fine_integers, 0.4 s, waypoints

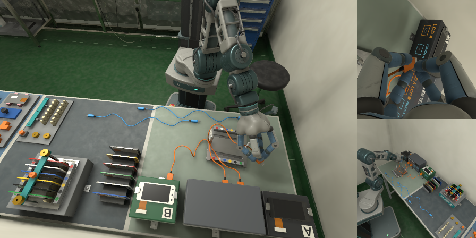R 528 411 122, 55 53 -65, 82 -20 53, 15, tips 0 -24 156, 8 0 150, 0 10 150, -24 0 157. Base. Camera 822 217 689, -51 -18 -84, -34 94 0
52760,41118,12188,20424,19864,13095,1486,0,-2385,15598,814,0,14967,0,1001,15025,-2400,0,15702,0,0,0

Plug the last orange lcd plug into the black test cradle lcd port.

52086,48121,10573,22360,15585,12304,112,0,-338,14537,-700,0,13903,0,-552,13956,978,0,13615,32,0,-13
